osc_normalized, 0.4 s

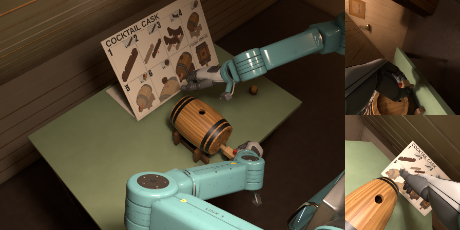R 556 -88 932, 2 2 -100, 100 7 2, 0, tips 64 95 80, 23 80 105, 4 84 111. L 376 -46 841, 53 0 -85, -2 100 -1, 17, tips 15 -31 124, 21 -63 125, 4 -64 125. Base. Camera 143 437 1705, 44 -42 -80, -68 -73 1

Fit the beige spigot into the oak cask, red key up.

[0.165, 0.286, -0.048, -0.019, 0.039, -0.342, 1.00, 0.000, 0.000, 0.000, 0.000, 0.000, 0.000, 0.000, 0.000, 0.000, 0.025, -0.005, -0.010, -0.032, 0.003, -0.007, 0.96, 0.000, 0.000, 0.000, 0.000, 0.000, 0.000, 0.000, 0.000, 0.000, 0.000, 0.000, 0.000]
